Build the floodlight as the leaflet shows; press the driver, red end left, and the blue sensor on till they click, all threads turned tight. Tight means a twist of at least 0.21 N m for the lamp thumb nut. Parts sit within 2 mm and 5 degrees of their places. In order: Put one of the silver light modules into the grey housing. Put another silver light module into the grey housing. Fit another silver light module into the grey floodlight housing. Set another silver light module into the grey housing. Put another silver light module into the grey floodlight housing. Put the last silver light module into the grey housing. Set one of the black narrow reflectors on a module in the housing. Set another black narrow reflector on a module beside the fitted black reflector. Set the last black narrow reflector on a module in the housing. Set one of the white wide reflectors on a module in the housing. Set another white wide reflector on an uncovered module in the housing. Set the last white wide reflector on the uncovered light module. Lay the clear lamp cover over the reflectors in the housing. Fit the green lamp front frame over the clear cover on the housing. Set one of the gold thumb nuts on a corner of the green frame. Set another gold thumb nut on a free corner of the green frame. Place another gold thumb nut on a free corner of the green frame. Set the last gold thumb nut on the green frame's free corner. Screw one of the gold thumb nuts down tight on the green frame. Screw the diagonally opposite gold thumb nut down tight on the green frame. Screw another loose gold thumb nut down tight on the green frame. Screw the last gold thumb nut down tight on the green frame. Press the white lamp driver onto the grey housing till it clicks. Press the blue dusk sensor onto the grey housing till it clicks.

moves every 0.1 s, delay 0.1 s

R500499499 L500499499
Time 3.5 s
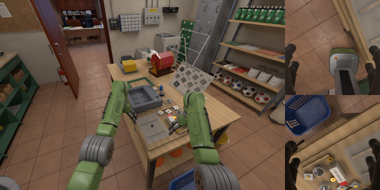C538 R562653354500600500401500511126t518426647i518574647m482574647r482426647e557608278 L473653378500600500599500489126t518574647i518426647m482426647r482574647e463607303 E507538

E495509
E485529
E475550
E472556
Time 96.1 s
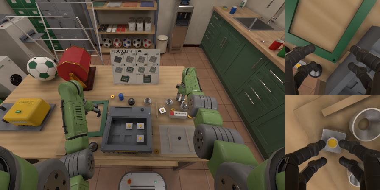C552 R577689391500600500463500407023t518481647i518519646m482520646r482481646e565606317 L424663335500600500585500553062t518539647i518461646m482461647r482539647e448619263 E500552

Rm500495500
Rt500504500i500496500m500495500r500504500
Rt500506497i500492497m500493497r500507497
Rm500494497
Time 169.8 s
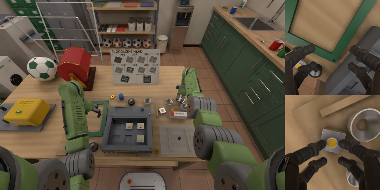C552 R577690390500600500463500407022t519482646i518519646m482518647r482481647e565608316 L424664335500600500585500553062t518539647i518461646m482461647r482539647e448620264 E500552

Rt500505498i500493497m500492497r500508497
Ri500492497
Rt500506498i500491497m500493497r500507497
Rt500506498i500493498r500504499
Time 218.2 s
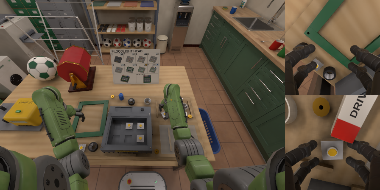C552 R544690356500600499532499405053t519465647i518534647m482534647r482466646e550633279 L403663325500600500570500572062t518539647i518461646m482461647r482539647e443620262 E500552

R500502499
hold
Rt500503500i500497500m500497500r500503500
R501499499t500505500i500495500m500495500r500505500
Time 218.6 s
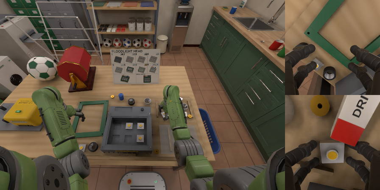C552 R544692356500600500532500405053t519465647i518534647m482534647r482466646e550633279 L403663325500600500570500572062t518539647i518461646m482461647r482539647e443620262 E500552

Rt500505500i500495500m500495500
Rt500505500i500495500m500495500r500505500
Rt500501500i500498500m500499500r500501500
Rt500510497i500486496m500485496r500514496
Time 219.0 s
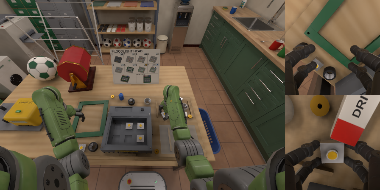C552 R544692356500600500532500405043t519471647i518530647m482529647r482471647e550633279 L403663325500600500570500572062t518539647i518461646m482461647r482539647e443620262 E500552

Rt500519494i500473491m500472490r500527491
Rt500523491i500468487m500467486r500533487
Rt500521493i500471489m500470488r500529489
Rt500518494i500474491m500473490r500526491
Rt500516495i500476492m500475491r500524492
Ri500477492m500476492r500523492
Rt500515495i500478493m500477492r500522493
Ri500479493
R500498499t500514496m500478493
R500492499
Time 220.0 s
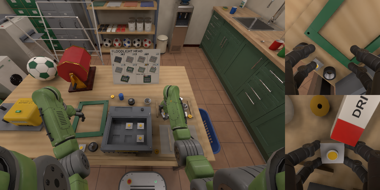C552 R544692356500600500532500405038t519473646i518527646m482527646r482473646e550633279 L403663325500600500570500572062t518539647i518461646m482461647r482539647e443620262 E500552

R500482499
R499469498
R495458497
R486454494500501500500i500480494r500521494
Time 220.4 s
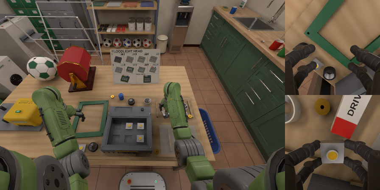C552 R543683355500600500532500405039t519473646i518527646m482527646r482473646e550631279 L403663325500600500570500572062t518539647i518461646m482461647r482539647e443620262 E500552

R476456490500503500500
R466461487499504500500
R459465485499505500500
R454473483499505500500
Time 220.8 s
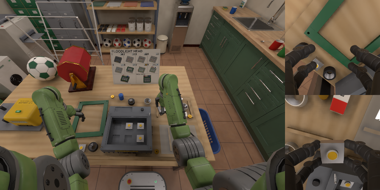C552 R534667352500600501529501404039t519473646i518527646m482527646r482473646e547625278 L403663325500600500570500572062t518539647i518461646m482461647r482539647e443620262 E500552

R452480482499506500500m500479493
R450489480499506500500t500514496
R449497480499506501500
R448504479500506501500
